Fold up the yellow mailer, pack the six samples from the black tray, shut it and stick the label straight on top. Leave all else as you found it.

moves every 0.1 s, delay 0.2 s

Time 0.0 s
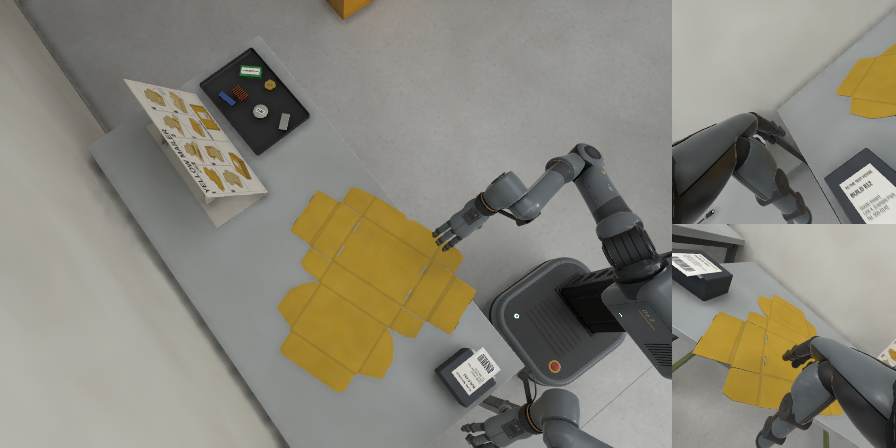C577 R586843324500600500417500444096t517487622i529606624m506607625r482607621e675837373 L590820204500600500583500556096t517513622i529394623m506393625r482393621e688774171

hold
R501494487499496500500
R501486467498490500500
R501482453497485501500
R501483449497484501500
R502485450497484501500
R502486450496484501500
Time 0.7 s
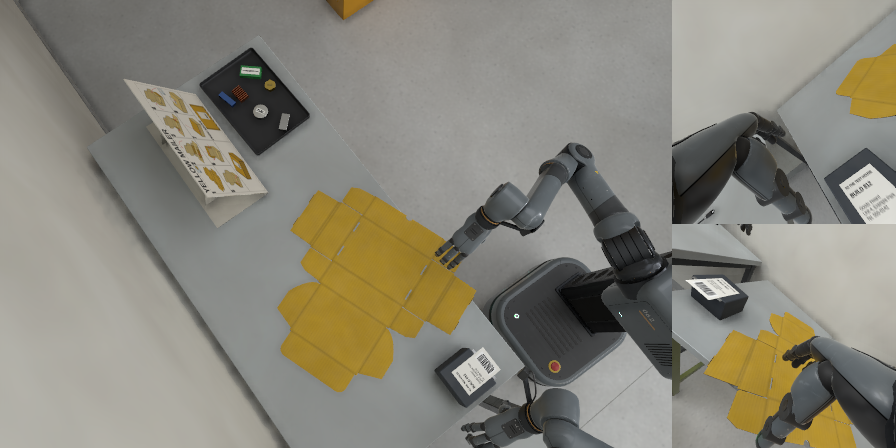C577 R586837306500600497429497429096t517487622i529606623m506607625r482607621e664834373 L590820204500600500583500556096t517513622i529394623m506393625r482393621e688774171

R501488449496483500500
R501491449496483500500e470477492
R501494448496484501500e472474491
R501496448495484501500e471472487
R501499448495483501500e471468484
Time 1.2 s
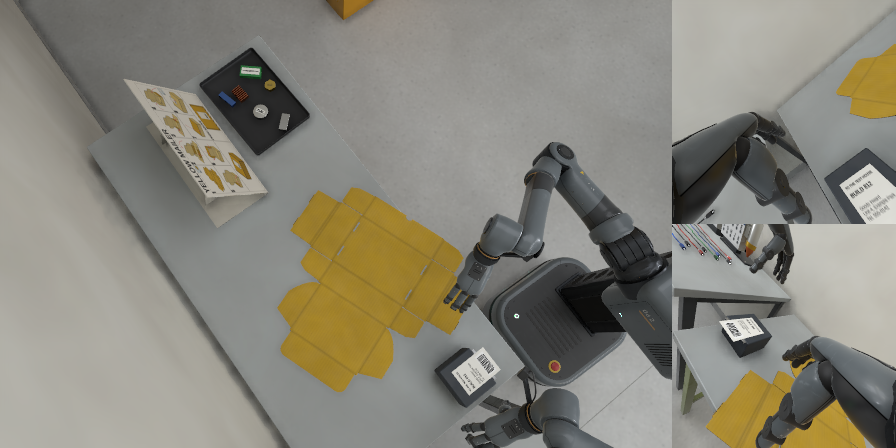C577 R587831278501600491455492411096t517487622i529606623m506607625r482607621e647821368 L590820204500600500583500556096t517513622i529394623m506393625r482393621e688774171

R500501448495483501500
R499502462496488501500
R499500484
hold
hold
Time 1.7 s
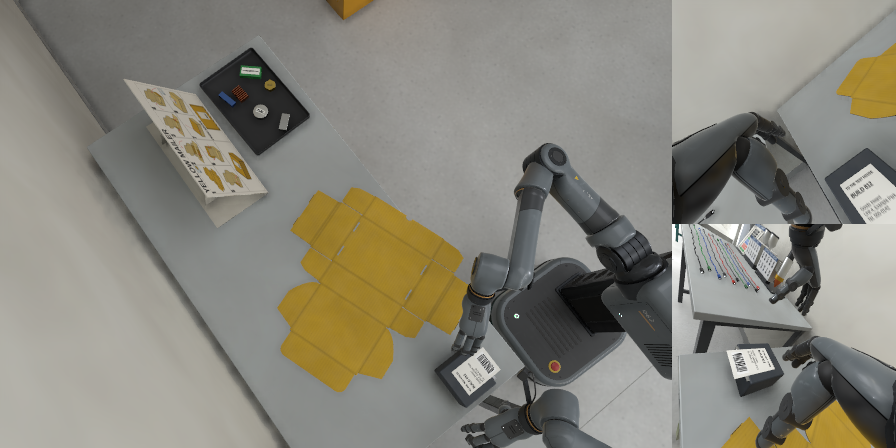C577 R587831256502599486477487403096t517487622i529606623m506607625r482607621e635806361 L590820204500600500583500556096t517513622i529394623m506393625r482393621e688774171

hold
R500498499 L500498499
R500492499e500491500 L500492499e500493500
R500485500e500482500 L501484500e500484500
R500478501e500478500 L501478501e500479500
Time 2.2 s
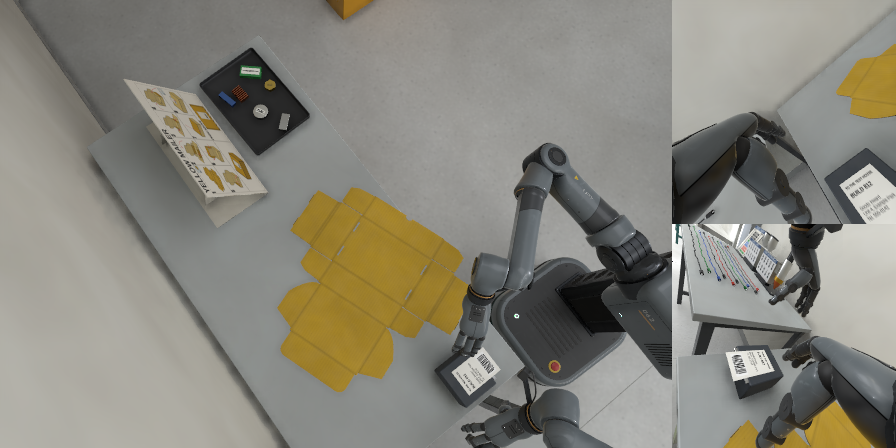C577 R587829257502599485477486404096t517487622i529606623m506607625r482607621e636805361 L590819204500600500583500556096t517513622i529394623m506393625r482393621e688773171

R501474500e499478499 L501474500e500477501
R500475500e499478499 L500475500e500478501
R500479500e500479500 L500479500e500479500
R500479500e500479500 L500480500e500479500
R500479500e500479500 L500479500e500479500
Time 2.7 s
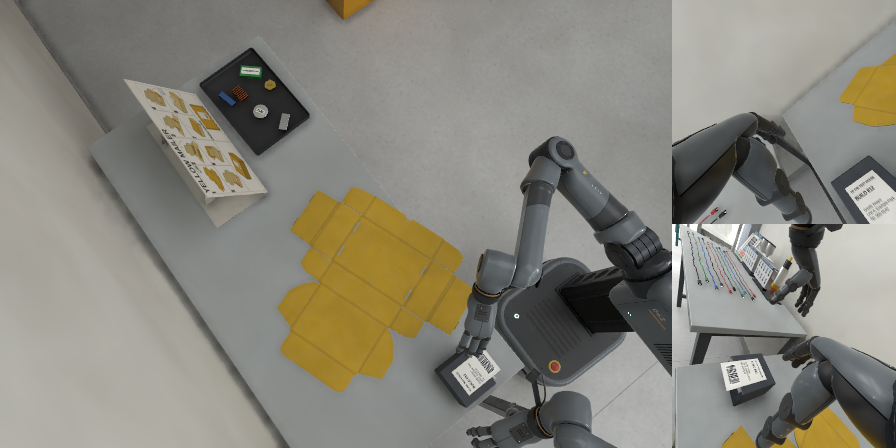C577 R587817257502599485477486404096t517487622i529606623m506607625r482607621e636793361 L590806204500600500583500556096t517513622i529394623m506393625r482393621e688761171

R500479500e500479500 L500479500e500480500
R500480500e500480500 L500480500e500480500
R500480500e500480500 L500480500e500480500
R500481500e500480500 L500481500e500480500
R500485500e500481500 L500486500e500482499
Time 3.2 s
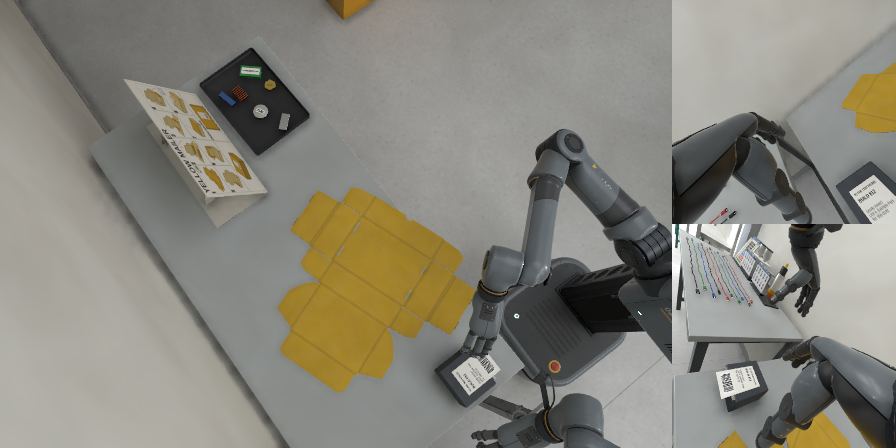C577 R587805257502599485477486404096t517487622i529606623m506607625r482607621e636782361 L590795204500600500583500556096t517513622i529394623m506393625r482393621e688750171

R501493500e500489501 L501493500e499489499
hold
hold
hold
hold
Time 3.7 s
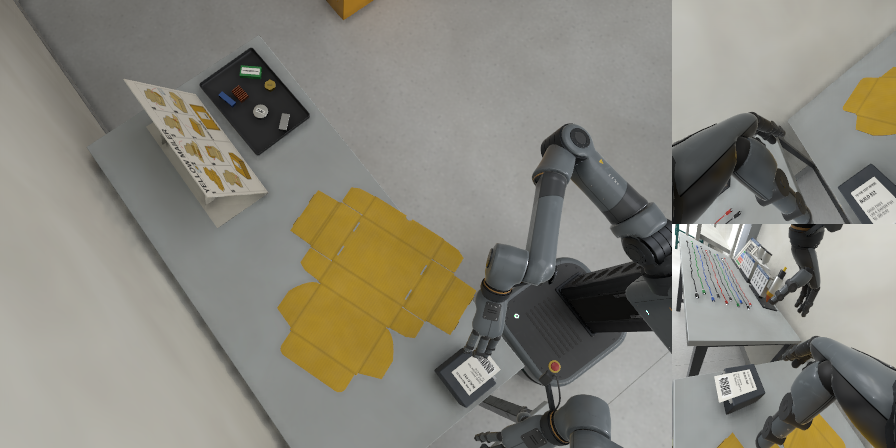C577 R587802257502599485477486404096t517487622i529606623m506607625r482607621e636777361 L590791204500600500583500556096t517513622i529394623m506393625r482393621e688745171

hold
B500500498
B500500492
B500500484
B500500476
L500499502 B500500469
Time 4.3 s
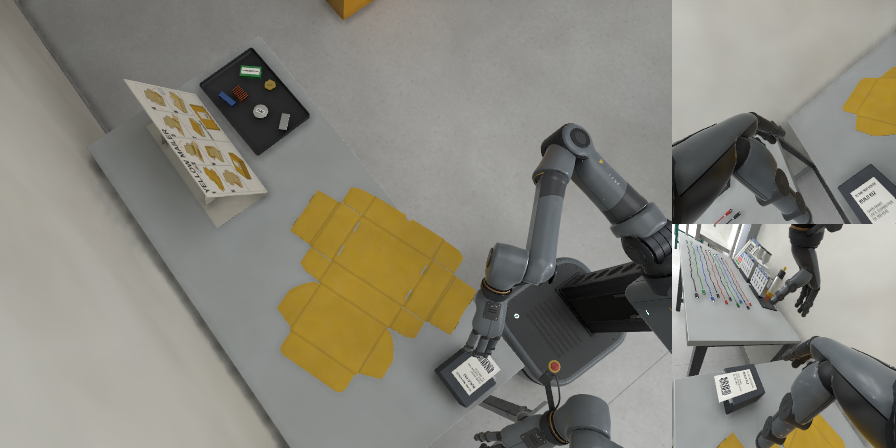C577 R587801258502599485476486404096t517487622i529606623m506607625r482607621e638777363 L590791205500600500584500555096t517513622i529394623m506393625r482393621e686745171

R500499502 L500499502 B500500462
B500500455
R500500501 L500500501 B500500450
B500500445
L500500501 B500500440
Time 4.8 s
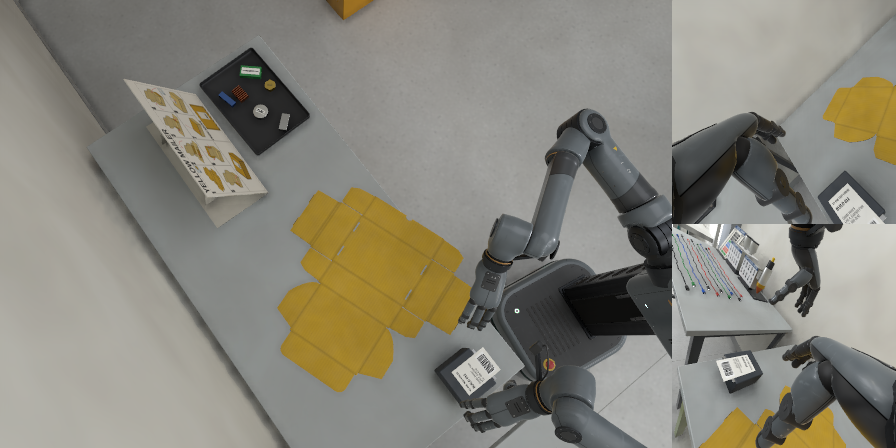C577 R587801278500599485463486408096t517487622i529606623m506607625r482607621e653777376 L582791225500600500590500543096t517513622i529394623m506393625r482393621e672745179

B500500434
B500500430
B500500426
R501499501 B500500423
B500500419
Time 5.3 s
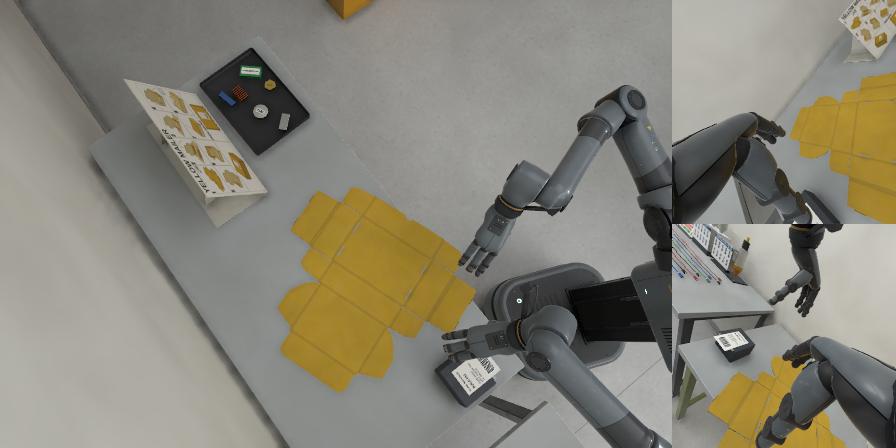C577 R593801312496599485442486420096t517487622i529606623m506607625r482607621e681777391 L576791262500600500598500520096t517513622i529394623m506393625r482393621e651745196

L500499501 B500500418
B500500415
B500500416
B500500414
B500500415
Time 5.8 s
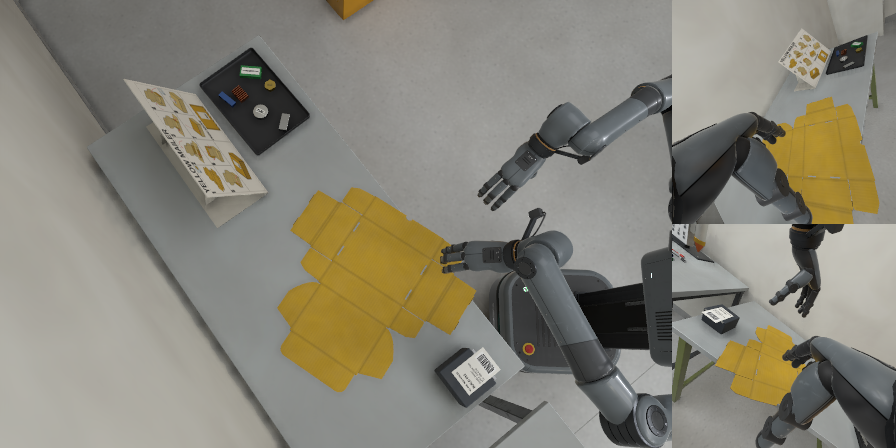C577 R612801350492599487421486441096t517487622i529606623m506607625r482607621e721778399 L581791308500600500599500489096t517513622i529394623m506393625r482393621e633745223

B500500415
B500500418
B500500420
B500500425
B500500428
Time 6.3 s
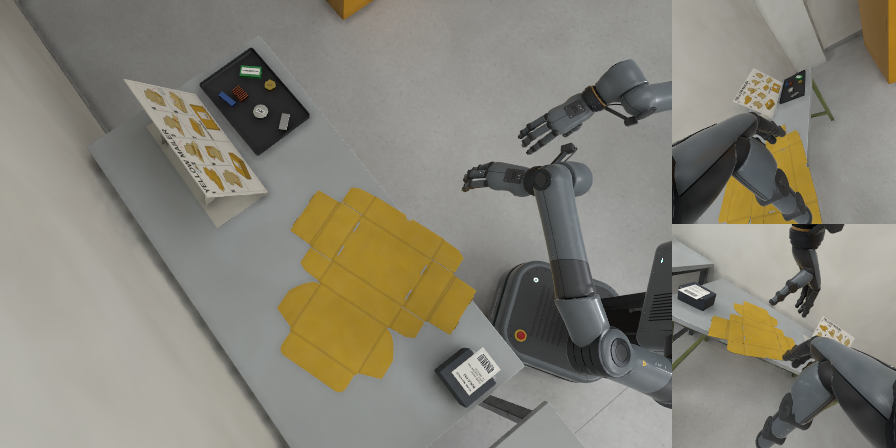C577 R643801382488599490406486469096t517487622i529606623m506607625r482607621e761778395 L600791352500600500591500459096t517513622i529394623m506393625r482393621e623745254

L500500498 B500500432
B500500436
B500500442
R499500499 B500500448
B500500454
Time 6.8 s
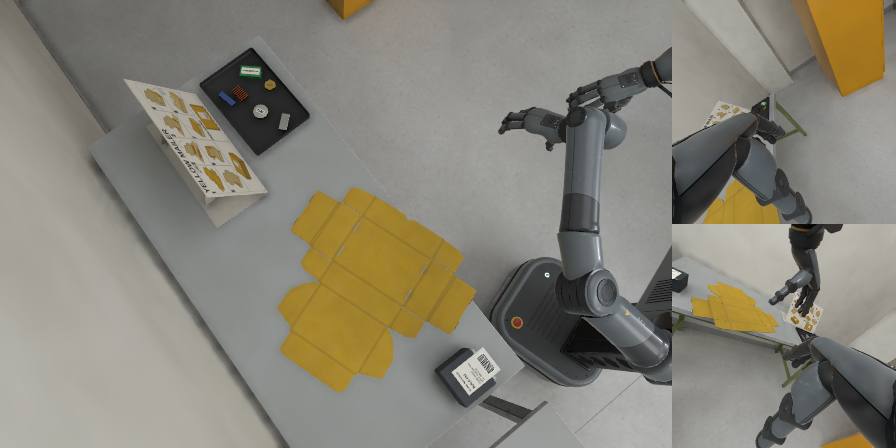C577 R675801400486599493401486494096t517487622i529606623m506607625r482607621e791778382 L626791381500600500578500437096t517513622i529394623m506393625r482393621e622745280

B500500460
L499500499 B500500467
B500500474
B500500481
R498500499 B500500488
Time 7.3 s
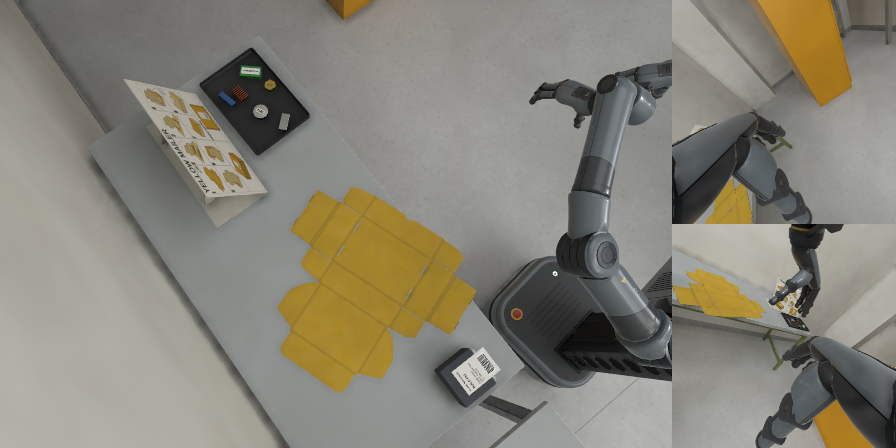C577 R696801406485599496401486509096t517487622i529606623m506607625r482607621e807778372 L644791396500600500567500426096t517513622i529394623m506393625r482393621e625745295

L498499499
B503500500
B508500501
R499500501 B515500501
B521500500
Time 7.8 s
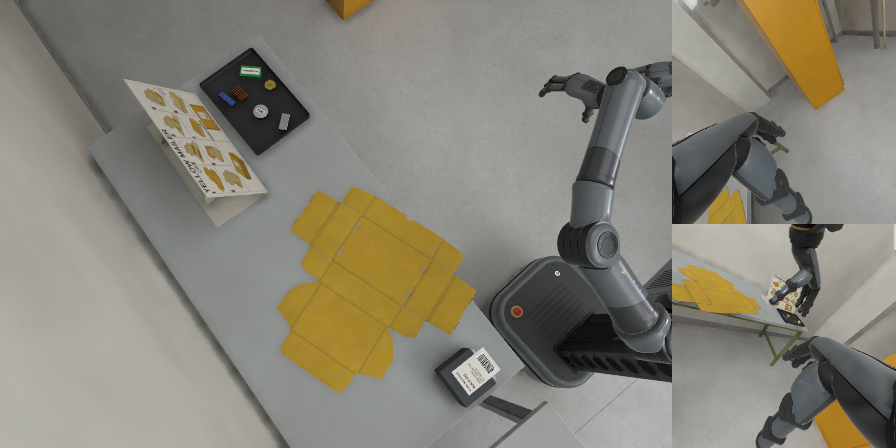C577 R699801407485599496402486512096t517487622i529606623m506607625r482607621e808777372 L647790398500600500565500424096t517513622i529394623m506393625r482393621e624745298

B527500500
B533500500
B539500500
B544500500
B548500500
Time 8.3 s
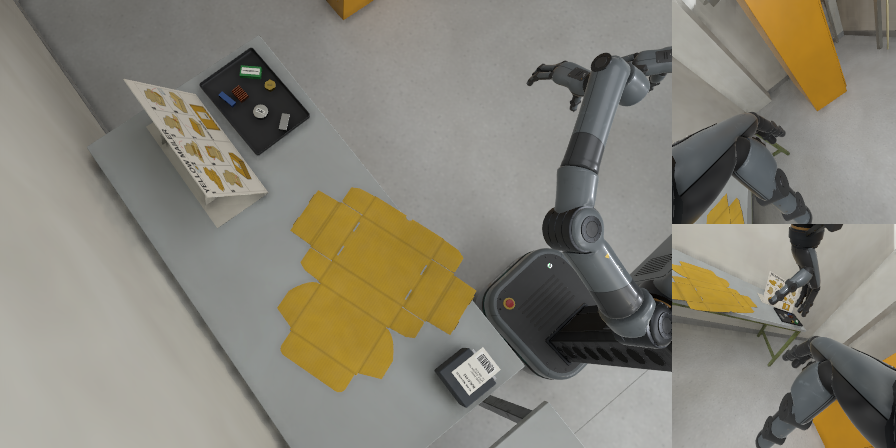C577 R690801418485599496402486512096t517487622i529606623m506607625r482607621e798777384 L638790409500600500565500424096t517513622i529394623m506393625r482393621e614745310

B552500500
B557500500
B561500500
B563500500
B566500500
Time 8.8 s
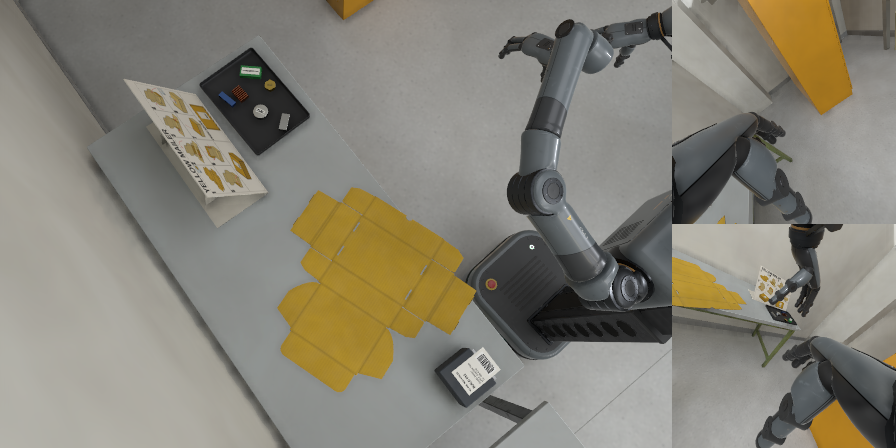C577 R672801440485599496402486512096t517487622i529606623m506607625r482607621e779777406 L620790430500600500565500424096t517513622i529394623m506393625r482393621e595745332

B569500500
B570500500
B571500500
B572500500
B572500500
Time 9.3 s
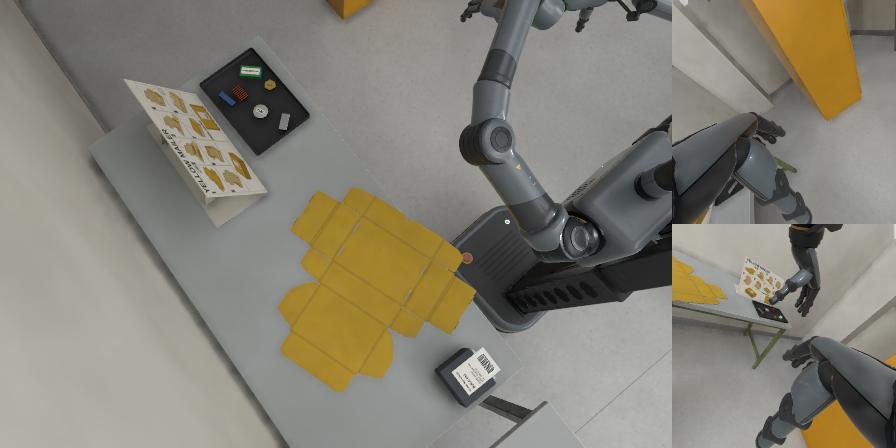C577 R647801468485599496402486512096t517487622i529606623m506607625r482607621e754777434 L595791458500600500565500424096t517513622i529394623m506393625r482393621e571745360

B572500500
B571500500
B569500500
B566500500
B565500500
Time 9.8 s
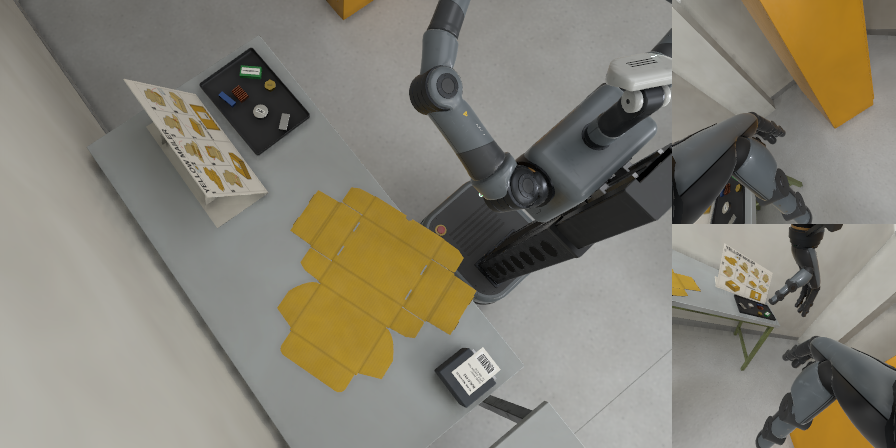C577 R622801497485599496402486512096t517487622i529606623m506607625r482607621e729777463 L570791488500600500565500424096t517513622i529394623m506393625r482393621e545745390

B562500500
B558500500
B554500500
B549500500
B545500500
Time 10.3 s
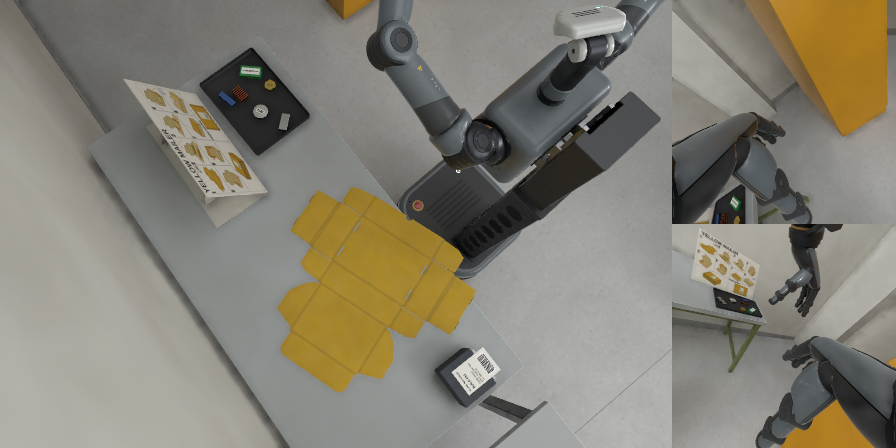C577 R600802523485599496402486512096t517487622i529606623m506607625r482607621e707777488 L548791513500600500565500424096t517513622i529394623m506393625r482393621e524745414

B540500500
B534500500
B529500500
B523500500
B517500500
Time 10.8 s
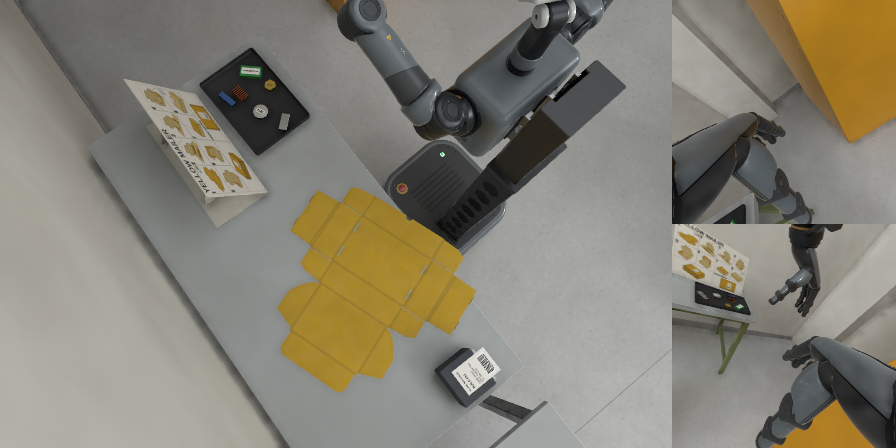C577 R585802539486599496402486512096t517487622i529606623m506607625r482607621e694777504 L533791530500600500565500424096t517513622i529394623m506393625r482393621e510745430

B511500500
hold
B500500503
B500500509
B500500517
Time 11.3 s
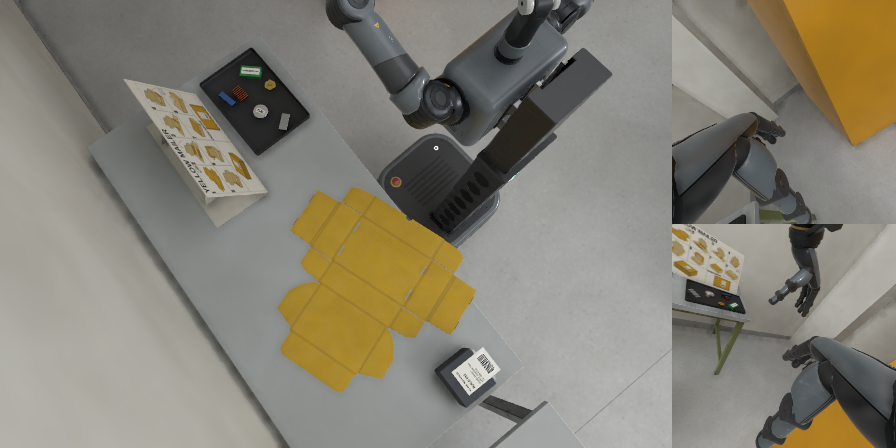C577 R581802544486599496402486512096t517487622i529606623m506607625r482607621e690777508 L529791535500600500565500424096t517513622i529394623m506393625r482393621e507745434

B500500524
R497500500 L497501500 B500500531
B500500537
B500500543
R500500499 B500500549
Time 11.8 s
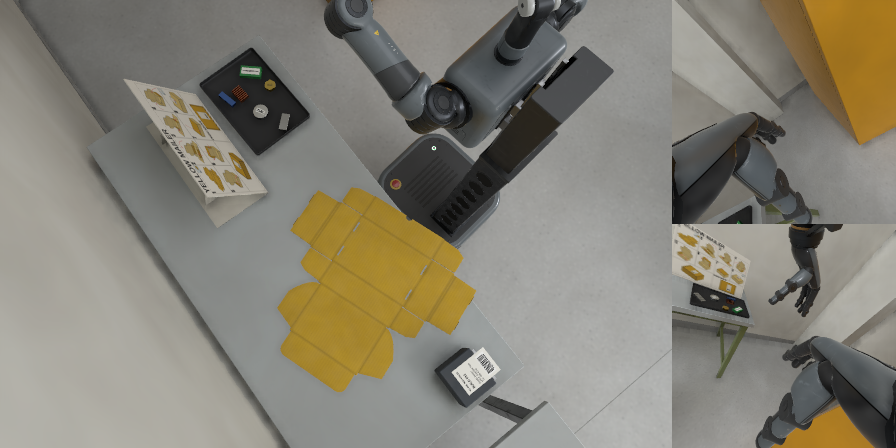C577 R570801542486599495401486504096t517487622i529606623m506607625r482607621e680777515 L519791528500600500571500429096t517513622i529394623m506393625r482393621e505745424

L499500499 B500500554
B500500559
R499500499 B500500564
B500500569
B500500573
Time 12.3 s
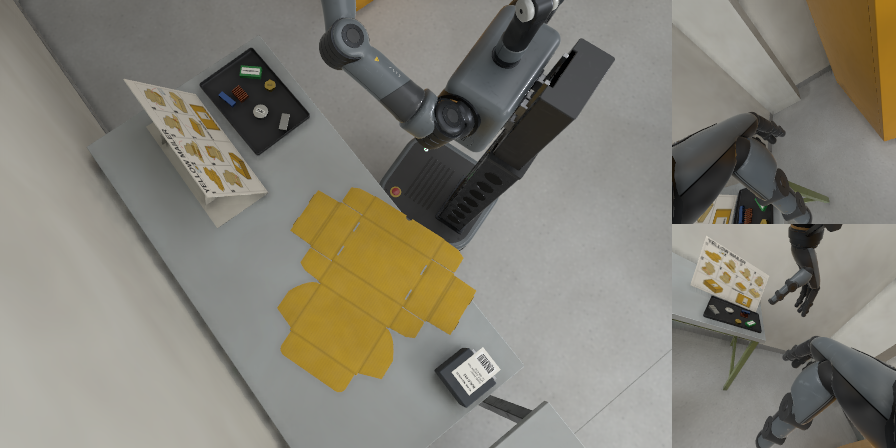C577 R544801531487599492402486484096t517487622i529606623m506607625r482607621e656777527 L496791508500600500583500445096t517513622i529394623m506393625r482393621e503745401

L500500499 B500500576
R500500499500499500500 L500500499 B500500580
B500500583
B500500585
B500500585
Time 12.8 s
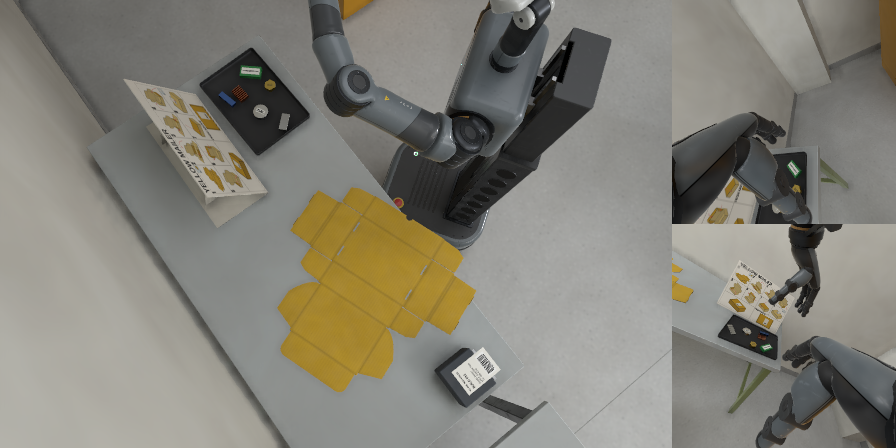C577 R511802507490599489411486457096t517487622i529606623m506607625r482607621e619777536 L472791472500600500595500470096t517513622i529394623m506393625r482393621e509745371

B500500585
R500499500 B500500585
B500500585
B500500584
B500500582
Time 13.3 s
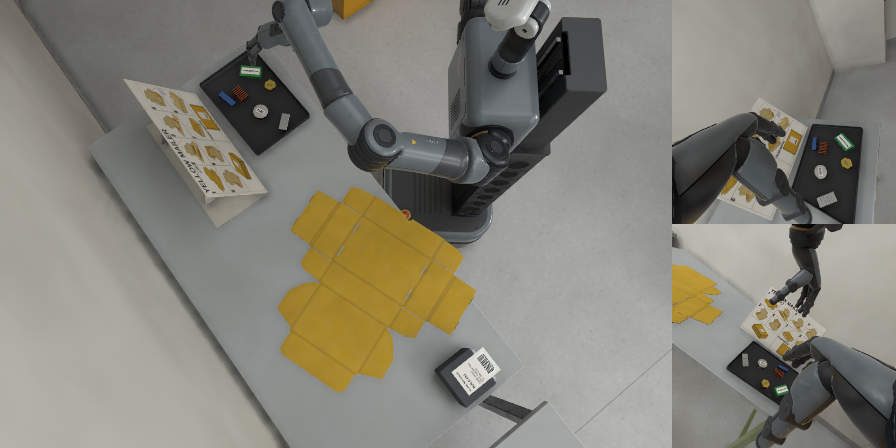C577 R484802471494599486429486431096t517487622i529606623m506607625r482607621e578776532 L459791425500600500600500502096t517513622i529394623m506393625r482393621e525745341

B500500580
B500500577
B500500574
B500500570
B500500565
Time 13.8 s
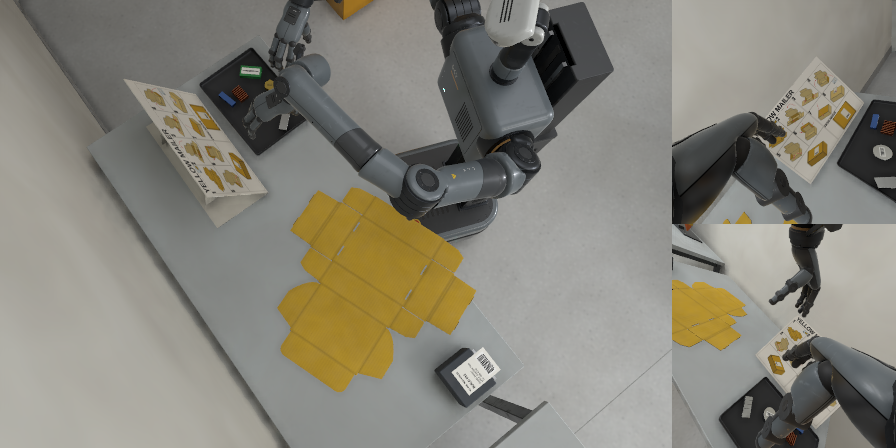C577 R470801431499599485453486413096t517487622i529606623m506607625r482607621e542776517 L460791379500600500595500531096t517513622i529394623m506393625r482393621e548745319

B500500560
B500500555
B500500550
R501500501 L500500501 B500500543
B500500537
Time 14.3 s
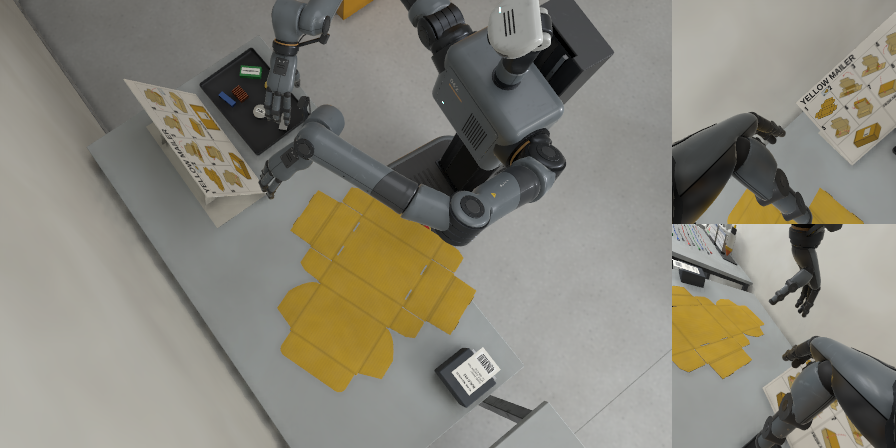C577 R468801398502599485474486404096t517487622i529606623m506607625r482607621e519776500 L470791346500600500585500552096t517513622i529394623m506393625r482393621e568745308

R500500502 B500500531
R500500501500501500500 L500499501 B500500524
R500500501 B500500517
L499500502 B500500510
R500500501
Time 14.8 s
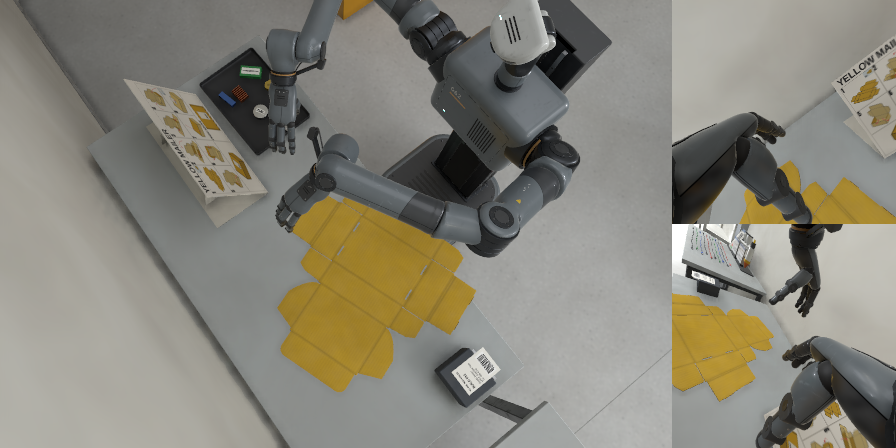C577 R470801382504599485485486402096t517487622i529606623m506607625r482607621e510777490 L478791329500600500578500562096t517513622i529394623m506393625r482393621e579745304

L500500501
hold
hold
hold
hold
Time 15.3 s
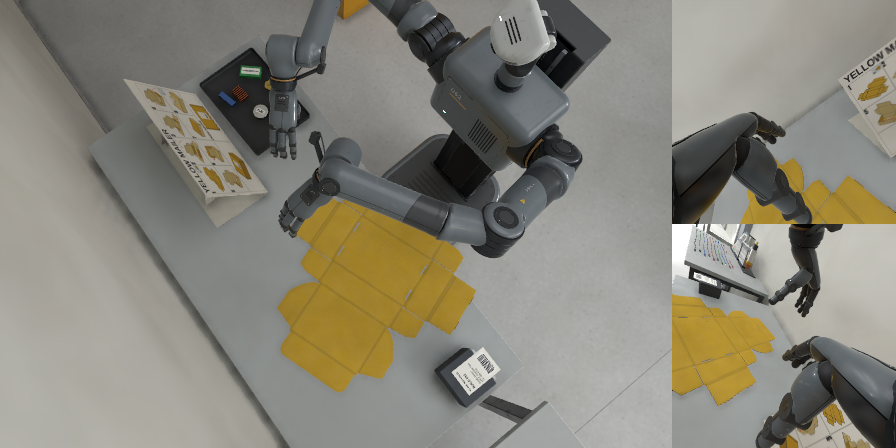C577 R471801380504599485486486402096t517487622i529606623m506607625r482607621e509777489 L479791328500600500577500563096t517513622i529394623m506393625r482393621e579745304

Lm500508500r500502501
Lm500530495r502525501
Lm500552475r505554485
Li500501500m500550455r504558459
Lm500529459r502537448
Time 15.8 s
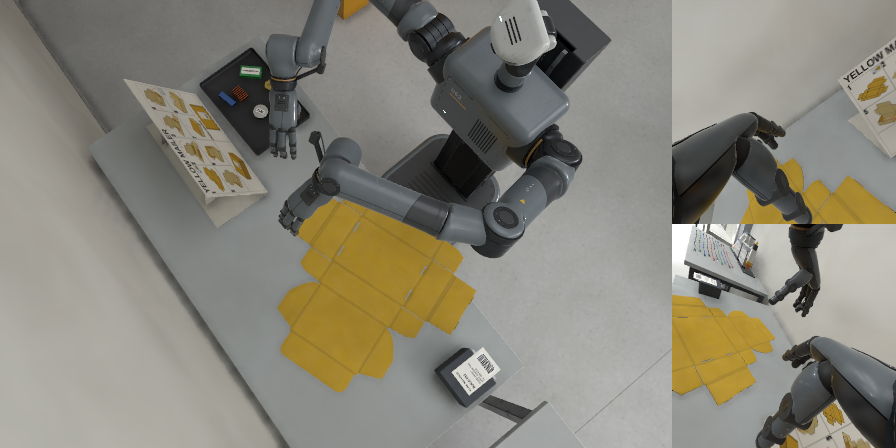C577 R471801380504599485486486402096t517487622i529606623m506607625r482607621e509777489 L479791328500600500577500563085t517513622i529394623m506428617r485424620e579745304

Lm500509477
hold
Lm500500498r500500495
hold
Rm500492500r500498500
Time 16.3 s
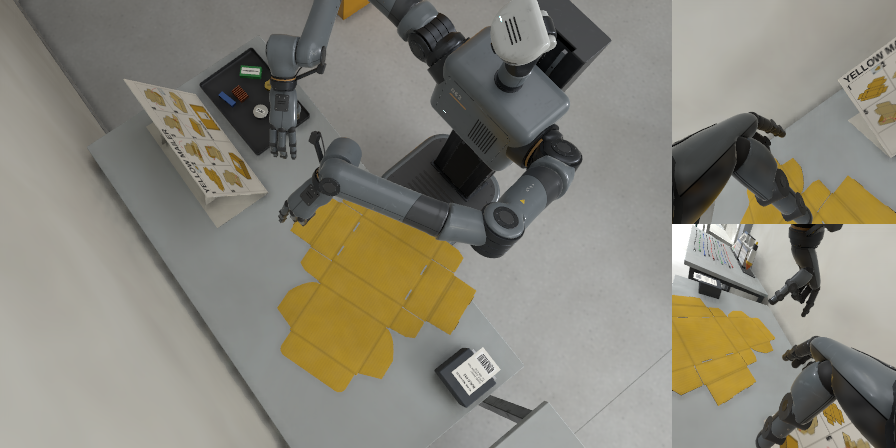C577 R471801380504599485486486402096t517487622i529606623m506607625r482607621e509777489 L479791328500600500577500563071t517513622i529395624m506456575r487460567e579745304

Rm500470495r502475501
Ri500499500m500448475r505446485
Rm500450455r504442459
Rm500471459r502464447
Rr500488467
hold
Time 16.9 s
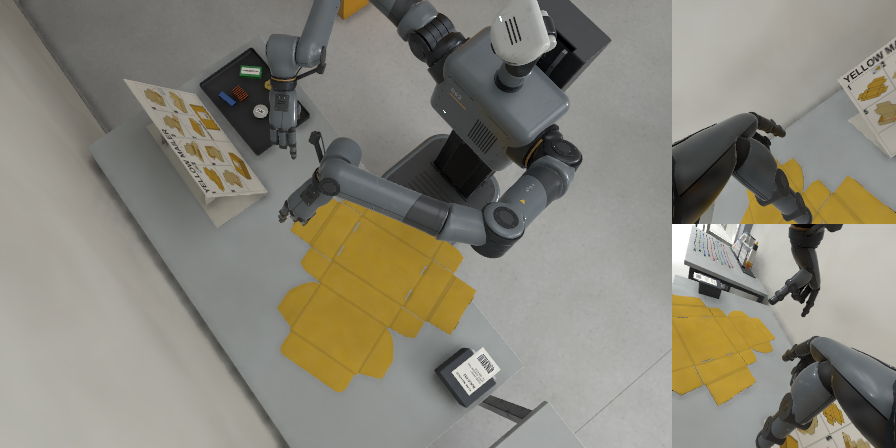C577 R471801380504599485486486402073t517487622i529605624m506548589r487545592e509777489 L479791328500600500577500563071t517513622i529395624m506456575r487460567e579745304

Rm500500498r500500495
R501501497500499500500t500503501i499492502m500500499
R501508484499494500500t500508502i499486502
R501514472497489500500t500512501i499485498e482505482
R501519464497487501500t500511501i499489495e474531473
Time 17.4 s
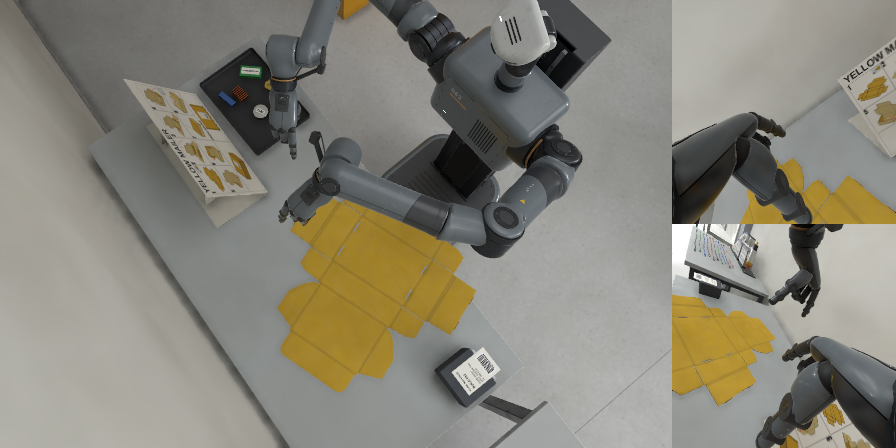C577 R471802379504599485488486402067t517489622i528600625m506544575r487540567e508774487 L479791328500600500577500563071t517513622i529395624m506456575r487460567e579745304

R503526457497486501500t500510497i499490488e472541465
R503530456497487500500t500511491i499489487e476537462
R504532457497488500500t500512485i500497493
R504533458497489501500t500510487i500497496
R504534458497489501500t500503500i500497498m500500499
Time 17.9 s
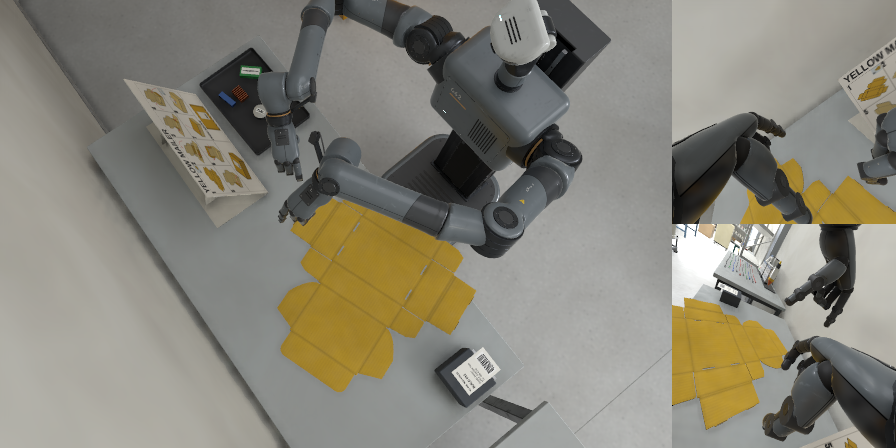C577 R472815358508598482513481403036t517509618i527578612m506544575r487540567e494793469 L479791328500600500577500563071t517513622i529395624m506456575r487460567e579745304

R503536459497490501500t500509503i499487495m500500497r500500498
R502537461497490501500t500501498i500499499m500500499r500500501
R502538462497490501500t501510493i500495498m500500499r500500499
R502538463497490501500t500498495i500506501m500500502r500500501
R502539463497490501500
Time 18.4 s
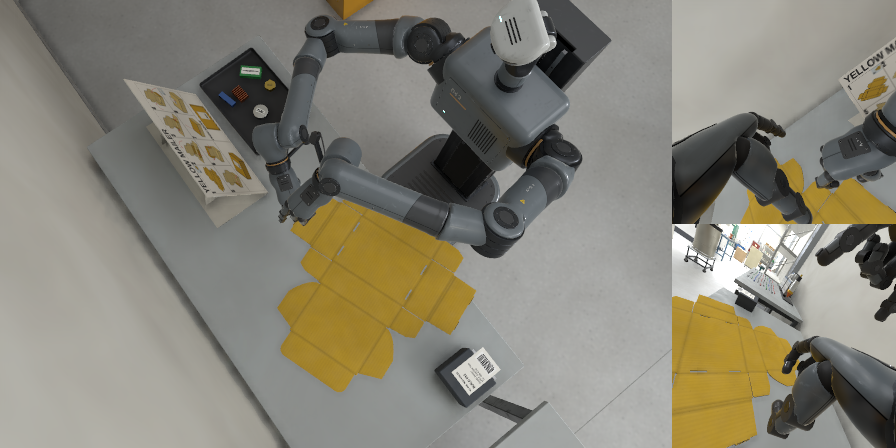C577 R475834335511597480533477408022t517519611i526572608m506544573r487540566e491807446 L479791328500600500577500563071t517513622i529395624m506456575r487460567e579745304

R502540463497490501500
R501541465497489501500
R500542467497488501500
R501532477498491501500
R501514490499496500500
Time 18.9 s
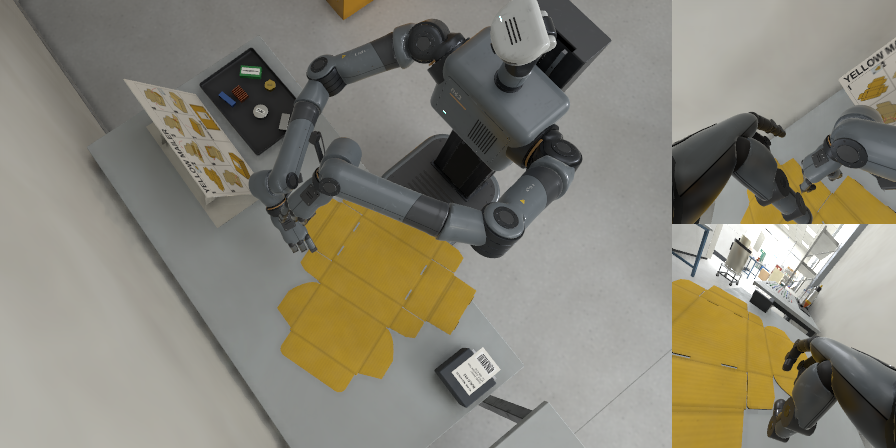C577 R477856315515596478552474419026t517517607i527576609m506544575r487540567e495814419 L479791328500600500577500563071t517513622i529395624m506456575r487460567e579745304

R500502499
hold
hold
hold
R499500499
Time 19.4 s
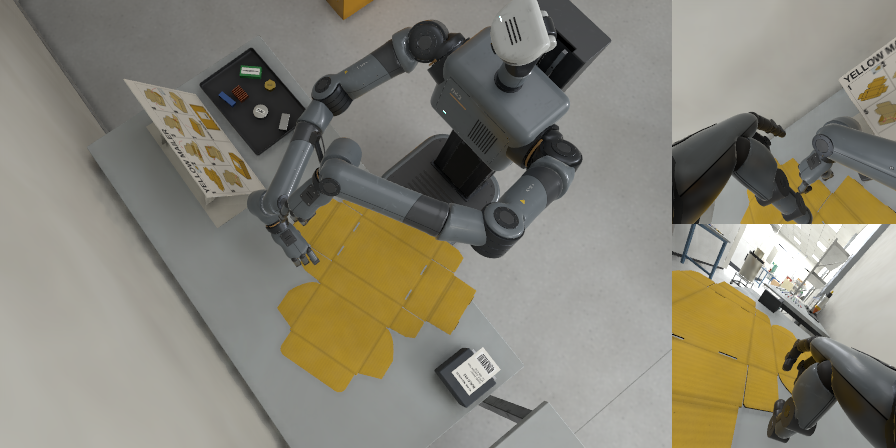C577 R477861311517596478557472423026t517517607i527576609m506544575r487540567e496814415 L479791329500600500577500563071t517513622i529395624m506456575r487460567e579745304

R499500499
R501500499
hold
R500500500
hold
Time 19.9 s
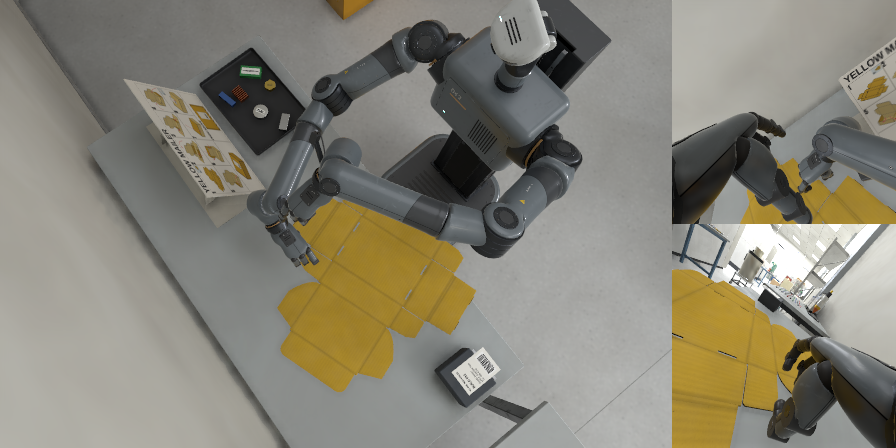C577 R477862310517596478557473422026t517517607i527576609m506544575r487540567e496814414 L479791328500600500577500563071t517513622i529395624m506456575r487460567e579745304

hold
L500501502501500500500
L499503507505501501500
L498506514509502502500
L497508520514503503500
L497509527519504504500e502512491
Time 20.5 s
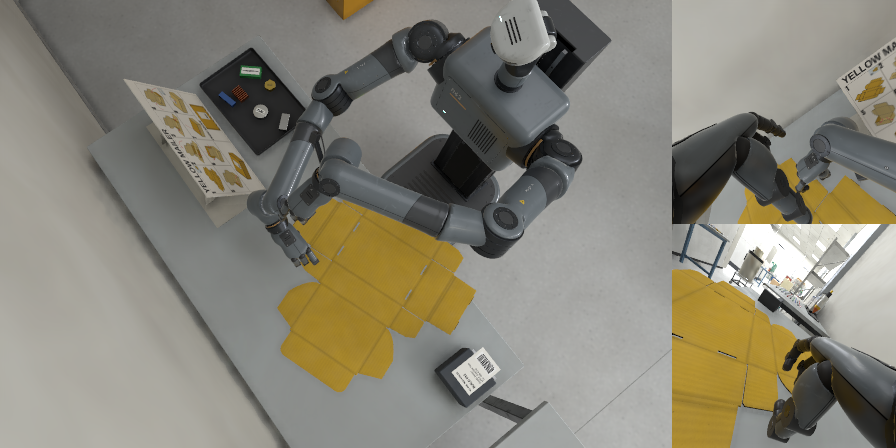C577 R477862310517596478557473422026t517517607i527576609m506544575r487540567e496814414 L478792331499600505578498563071t517513622i529395624m506456575r487460567e579747303

L497507532523504505500e504514489
L497502537528503506500e504520487
L497496539533502507500e505525485
L497488538538500508500e507528484
L497477534543497509500e510530483
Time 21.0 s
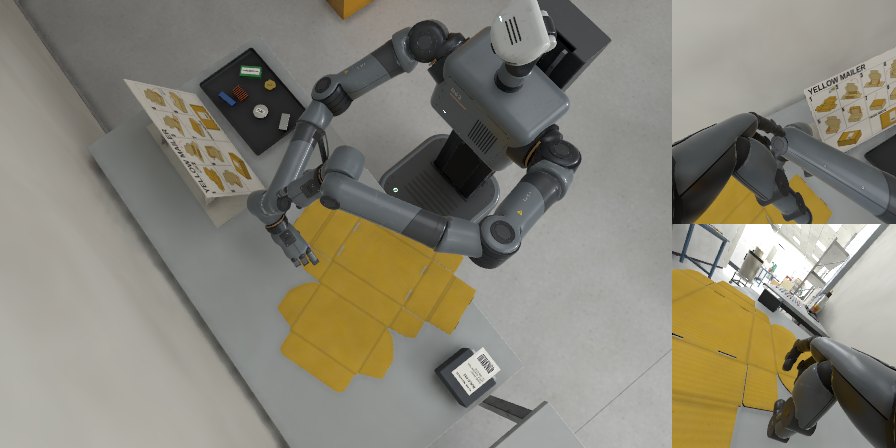C577 R477862310517596478557473422026t517517607i527576609m506544575r487540567e496814414 L477794349492589545583480553071t517513622i529395624m506456575r487460567e581756297

L497466525547494509500e513535482
L497456512550491508500e513538484
L496450496553488507500e516539485
L494447480556485505500e516539487
Re499497501 L494449470559483502500e515539491
